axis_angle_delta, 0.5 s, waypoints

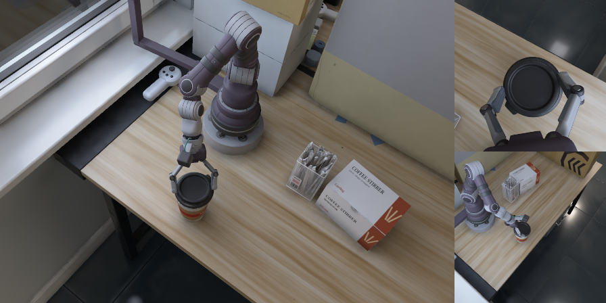R 269 68 136, 36 36 -86, 69 -72 -1, 76. Camera 621 313 965, -48 -25 -84, -58 81 9

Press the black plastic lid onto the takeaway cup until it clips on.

position: 0.1 -0.1 -0.8; rotation: -0.71 -0.69 -0.14 0.1; gripper: 6.0
